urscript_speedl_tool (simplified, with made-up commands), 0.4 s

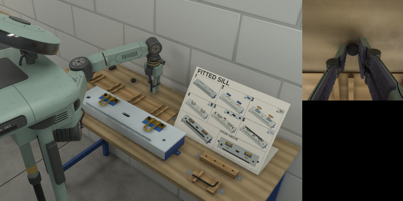R 16 948 1424, 0 100 0, 76 0 -64, 20. Base. Camera 976, 0 59 81, 100 -1 0

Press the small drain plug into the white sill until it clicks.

speedl(in_tool([0.000, 0.000, 0.000, 0.00, 0.00, 0.00]), a=5)
rq_move(236)
set_base([0.000, 0.000, 0.000])
